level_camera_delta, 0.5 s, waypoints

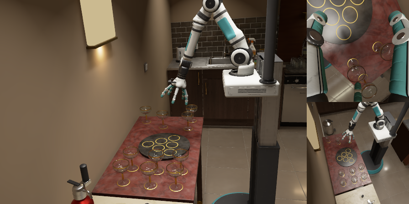R 94 655 1803, -33 94 -2, 19 9 98, 158, tips 0 -90 147, 85 -28 147, 53 73 147, -53 73 147, -85 -28 147. Camera 954, -3 35 94, 100 8 0

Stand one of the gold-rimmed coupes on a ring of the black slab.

R445480308509540524500
